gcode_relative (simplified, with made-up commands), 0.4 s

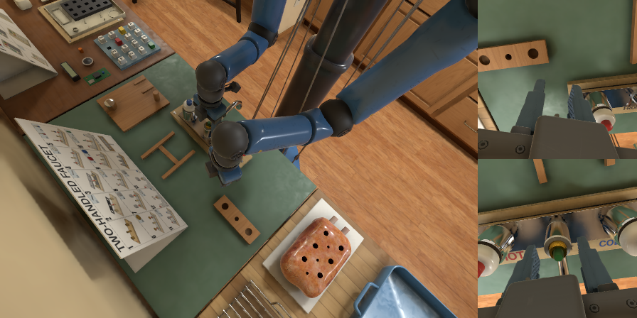R 335 -216 985, 0 0 -100, -23 -97 0, 50. L 489 -72 1037, 0 0 -100, -55 -83 0, 32. Base. Camera 715 16 1702, -41 -10 -91, -51 85 13

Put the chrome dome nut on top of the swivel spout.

T1 G91 G1 X16.7 Y-36.6 Z25.9 A1.6 B-3.7 C-2.4 S54.0
